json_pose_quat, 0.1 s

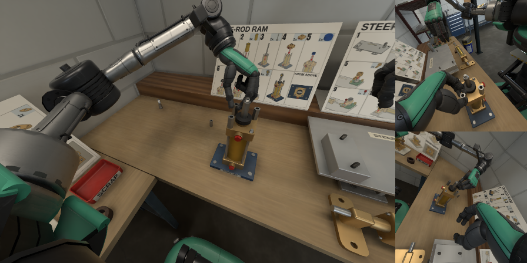R 442 -183 1120, 1 0 -100, 34 94 0, 26, tips 14 26 124, 24 67 125, 6 67 125, -10 40 66, -21 39 59. L 470 76 1047, -34 -1 -94, 2 100 -2, 6, tips 18 -37 124, 23 -58 125, 7 -58 125, -10 -41 57, -22 -41 52. Base. Head 24 36. Camera 154 35 1255, 63 33 -71, 40 -91 -7
{"right": {"position": [0.442, -0.183, 1.120], "rotation": [0.007, 0.170, 0.985, 0.001], "gripper": 0.026, "thumb": [0.014, 0.026, 0.124], "index": [0.024, 0.067, 0.125], "middle": [0.006, 0.067, 0.125], "ring": [-0.010, 0.040, 0.066], "little": [-0.021, 0.039, 0.059]}, "left": {"position": [0.470, 0.076, 1.047], "rotation": [0.172, -0.009, -0.985, 0.006], "gripper": 0.006, "thumb": [0.018, -0.037, 0.124], "index": [0.023, -0.058, 0.125], "middle": [0.007, -0.058, 0.125], "ring": [-0.010, -0.041, 0.057], "little": [-0.022, -0.041, 0.052]}, "base": [0.000, 0.000, 0.000], "head": [0.420, 0.630]}

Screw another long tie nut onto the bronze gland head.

{"right": {"position": [0.441, -0.183, 1.121], "thumb": [0.015, 0.026, 0.124], "ring": [-0.010, 0.040, 0.065]}, "left": {"rotation": [0.170, -0.077, -0.982, -0.011], "gripper": 0.000, "thumb": [0.017, -0.040, 0.123], "index": [0.023, -0.057, 0.125], "middle": [0.007, -0.057, 0.125], "ring": [-0.010, -0.040, 0.057], "little": [-0.021, -0.041, 0.052]}}
